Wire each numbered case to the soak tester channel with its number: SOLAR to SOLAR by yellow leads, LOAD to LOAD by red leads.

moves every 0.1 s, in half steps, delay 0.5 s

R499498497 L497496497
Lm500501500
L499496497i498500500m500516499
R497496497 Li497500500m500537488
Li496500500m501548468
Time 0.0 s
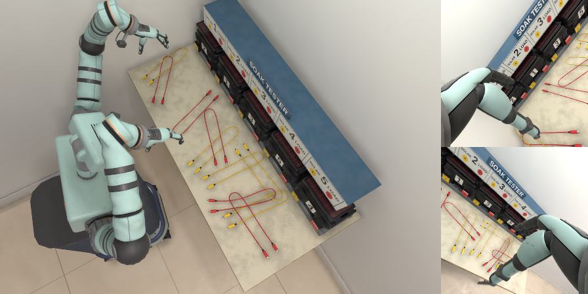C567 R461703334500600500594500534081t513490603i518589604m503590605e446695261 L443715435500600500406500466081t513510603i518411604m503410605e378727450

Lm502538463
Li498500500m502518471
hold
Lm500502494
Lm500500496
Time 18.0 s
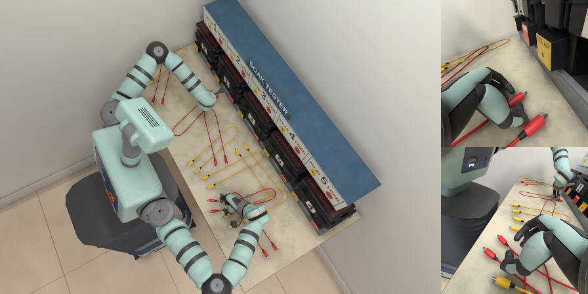C567 R508801306454588484467500594013t515522591i514557592m505537562e501743232 L493818454537588531565500424013t514478591i514443591m504463563e439740452

L498500499t500496500i500504500m501500500
L498502499t500495500i500505500
L497502501
Li501505500
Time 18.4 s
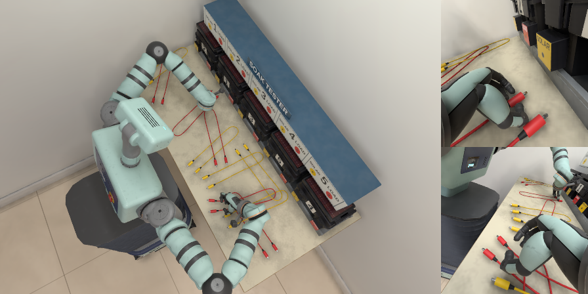C567 R508801307454588484467500594013t515522591i514557592m505537562e501743233 L493818454537588531565500424013t514478591i514443591m504463563e439740452

Lt499503500i500505500
R497496501
Li500505500
Li500505500
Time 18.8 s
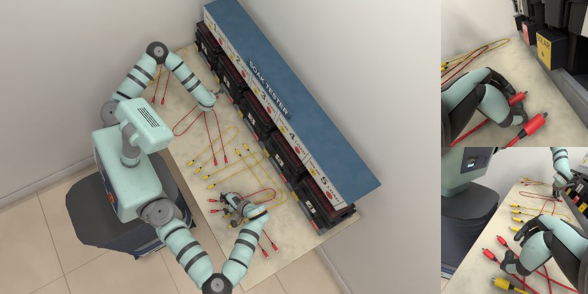C567 R508801306454588485467499594013t515522591i514557592m505537562e501743233 L493819454537588531565500424008t515475591i515446592m505463562e439741452

L498496499
L496488498t500496499i501503498
L484470487498500499500t501485494i502510493m500500498
L471454472493502497500t502483492i503511491m500500497
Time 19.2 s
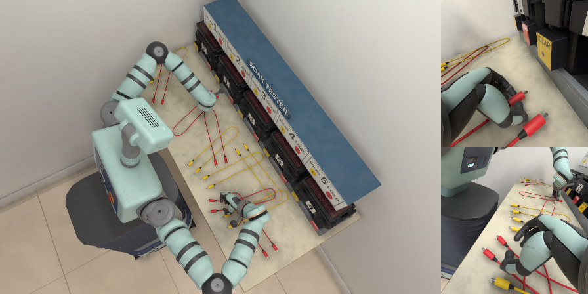C567 R508801306454588485467500594013t515522591i514557592m505537562e501743233 L493819454537588531565500424006t515476590i515451591m506463562e439741452

L471448457479508493500t502488495i502509494
L476452446469512491500t502487494i501512492m500500497
L486458437465514489500t503485493i503513491m500500497
L499466432464516487500t503483491i504515489
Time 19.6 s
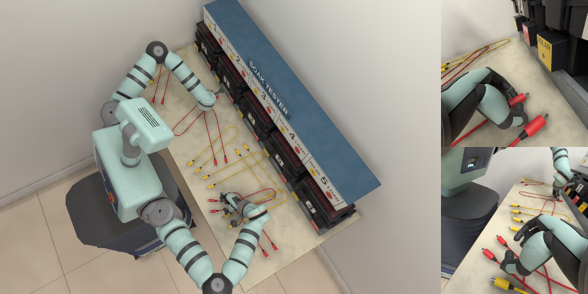C567 R508801307454587484467500594013t515522591i514557592m505537562e501743233 L492817454537588531565500424005t514476590i516454591m506463562e439740452

L512476431463518484500t503481489i504517487m500500497
L520484434464518482500t504479487i505519485
L528496445467516481500m500500497
L534504458469516480500t504477486i505522484
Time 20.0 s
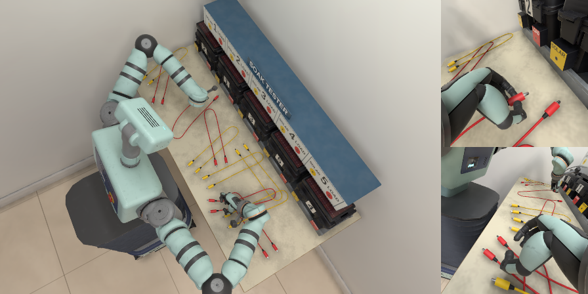C567 R508800306454588485467499594013t515522591i514557592m505537562e501743233 L487807442543589514560483421002t514473590i516454591m506463559e429734455

L537512479480510487500m500500498
L535514495490506493500
L520508500
L504500500499500497500t504478486i505521483m500499499
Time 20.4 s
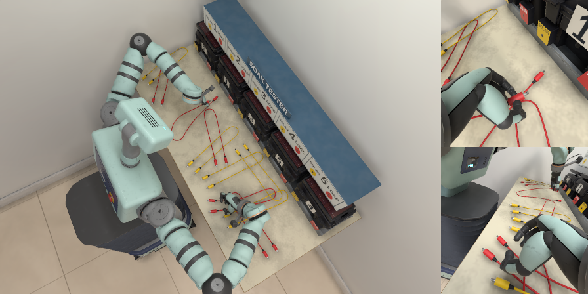C567 R508800306454588485467500594013t515522591i514557592m505537562e501743233 L491803427554583485546456423001t514472589i516454591m506463556e423736458

Lt503482490i504518487
Lt503486493i503514491m500499498
L497498501t502489495i502511493
hold
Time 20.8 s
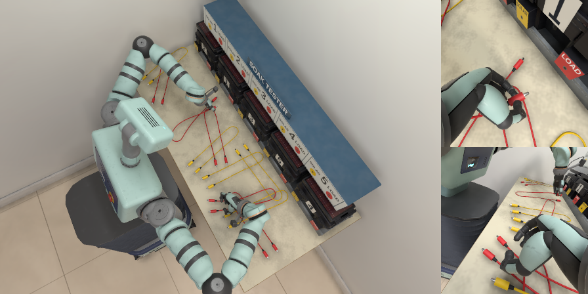C567 R508801307454588484467500594013t515522591i514557592m505537562e501743233 L499805423559576471537443426001t514472590i516454592m506463554e424741459

L497498501
L497498503
hold
hold
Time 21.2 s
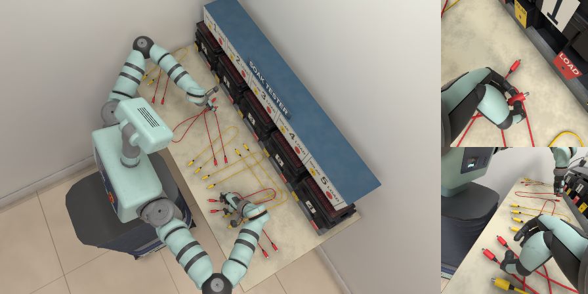C567 R508800307454588485467500594013t515522591i514557592m505537562e501743233 L499805423559575471536443426002t514473590i516454592m506462552e425742459

hold
R477532492498504499500 L520498513500492500500
R456564485498508499500 L544498525498486499500
R454566485500506500500 L548498525498484499500t504487493i502513491m500500501
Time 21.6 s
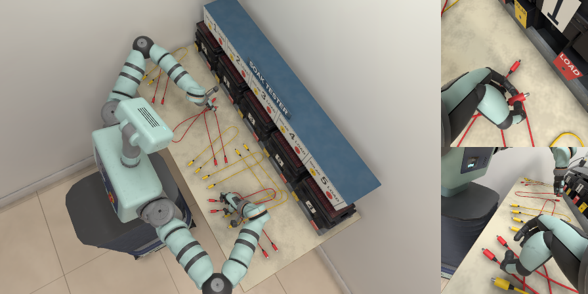C567 R508800307454588485467500594013t515522591i514557592m505537562e501743233 L499806423559575471536443426003t514473590i516454592m506462551e424742459

R464554489 L544496524500484500500t504485492i503515489
R475538492 L536496522t504482490i503517487
R485524495 L525496517t503480489i504518486
R492512499 L513498510t503478487i505520484
R496504500 L503498503500498500500
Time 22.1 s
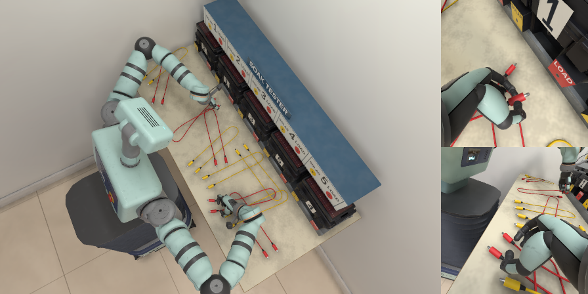C567 R503808305454587485470500595013t515522591i514557592m505537562e499744231 L504806426561575474540443429003t514473590i516454592m506462551e427743459

R497502501 Lt503483491i504516488m500500499
L498496499501500498500t502487494i503513492
Rt499500500 L498496499t502489495i503511493
hold
